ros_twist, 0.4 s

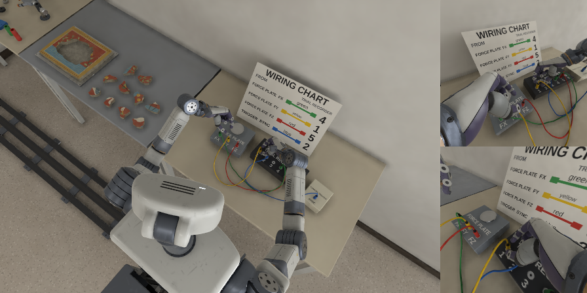R 615 53 864, -26 49 -83, 89 45 -1, 9, tips 15 30 124, 15 64 125, 7 44 70, -10 41 62, -21 39 58. L 552 216 967, -10 -57 -82, -98 17 0, 10, tips 15 -29 124, 15 -65 125, 6 -43 74, -10 -40 66, -21 -39 60. Base. Camera 12 -135 2087, 36 26 -90, 61 -79 2

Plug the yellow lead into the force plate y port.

right_twist: {linear: {x: -0.019, y: -0.048, z: 0.222}, angular: {x: 0.03, y: -0.01, z: -0.47}}
right_gripper: {position: 0.011}
right_thumb: {thumb_x: 0.002, thumb_y: 0.003, thumb_z: 0.001}
right_index: {index_x: 0.000, index_y: -0.002, index_z: 0.000}
right_middle: {middle_x: -0.002, middle_y: 0.000, middle_z: 0.006}
right_ring: {ring_x: 0.000, ring_y: 0.000, ring_z: 0.005}
right_little: {little_x: -0.001, little_y: -0.001, little_z: 0.002}
left_twist: {linear: {x: -0.044, y: -0.012, z: 0.052}, angular: {x: 0.01, y: 0.00, z: 0.35}}
left_gripper: {position: 0.010}
left_thumb: {thumb_x: 0.000, thumb_y: 0.000, thumb_z: 0.000}
left_index: {index_x: 0.000, index_y: 0.000, index_z: 0.000}
left_middle: {middle_x: 0.000, middle_y: 0.000, middle_z: 0.000}
left_ring: {ring_x: 0.000, ring_y: 0.000, ring_z: 0.000}
left_little: {little_x: 0.000, little_y: 0.000, little_z: 0.000}
cmd_vel: {linear: {x: 0.000, y: 0.000}, angular: {z: 0.000}}
